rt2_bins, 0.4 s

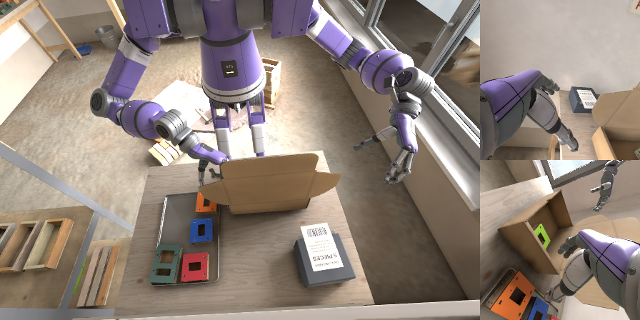R 412 -66 115, 59 -1 -81, 2 100 0, 80, tips 15 -1 125, 24 94 126, 6 94 126, -10 41 66. L 435 364 191, 24 -66 -71, -96 -26 -9, 96, tips 15 12 123, 21 -106 124, 4 -106 125, -13 -107 122. Base. Camera 743 50 690, -58 -6 -81, 4 99 -10

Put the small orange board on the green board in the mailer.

0 126 91 104 127 133 123 43 128 128 128 128 128 128 128 128 128 128 128 128 128 128 128 128 128 128 0 128 128 128 128 128 128 128 128 128 128 128 128 128 128 128
